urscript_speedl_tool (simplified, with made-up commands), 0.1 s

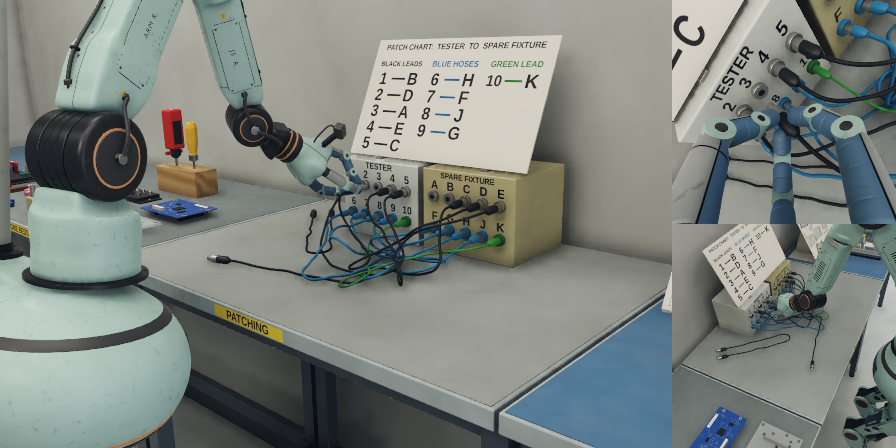R 19 293 1366, 71 58 40, -34 77 -54, 10, tips 0 -14 147, 14 5 145, -11 4 143. Base. Camera 415, -1 26 97, 100 4 0

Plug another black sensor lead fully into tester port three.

speedl(in_tool([-0.010, -0.011, 0.049, 0.03, 0.00, 0.00]), a=5)
rq_move(255)
set_thumb([0.000, 0.000, 0.000])
set_index([0.000, 0.000, 0.000])
set_middle([0.000, 0.000, 0.000])
set_base([0.000, 0.000, 0.00])
